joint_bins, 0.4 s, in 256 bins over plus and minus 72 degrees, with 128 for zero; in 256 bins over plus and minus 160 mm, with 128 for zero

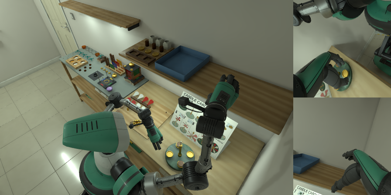R joints 128 39 -19 73 63 -96 25, 465 -302 676, 63 44 -64, 73 -4 68, 96, tips 15 -12 123, 21 106 124, 4 106 125, -13 107 122, -28 104 102. L joints 99 30 -71 122 102 -69 -18, 325 -73 166, 14 -3 -99, 32 95 2, 44, tips 15 -17 124, 24 -76 125, 7 -77 125, -10 -40 66, -21 -40 59. Torso joints 193. Base. Camera -23 -514 1133, 43 58 -70, 75 -66 -9

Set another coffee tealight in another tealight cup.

128 128 128 128 128 128 128 255 128 128 128 128 128 128 128 128 128 128 128 128 128 128 128 123 173 137 151 128 128 140 118 128 128 128 128 128 128 128 128 128 128 128 128 128 128 128 129 128 128 128
